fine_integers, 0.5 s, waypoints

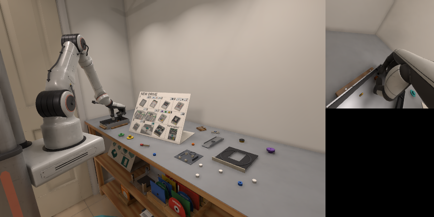R 645 321 22, 17 6 -98, 98 14 17, 4, tips 24 48 155, 25 85 156, 9 62 103, -14 58 92, -31 56 83. Base. Camera -264 -755 419, 81 54 -23, 54 -84 -7
64477,32053,2174,19958,23018,2383,429,2413,4771,15457,2532,8480,15583,899,6180,10331,-1404,5776,9151,-3073,5614,8269,0,0,0

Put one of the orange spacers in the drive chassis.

64602,31998,3137,19993,23021,2357,846,2414,4571,15457,2443,8803,15658,889,6177,10490,-1407,5737,9289,-2972,5515,8370,-1,-15,-1
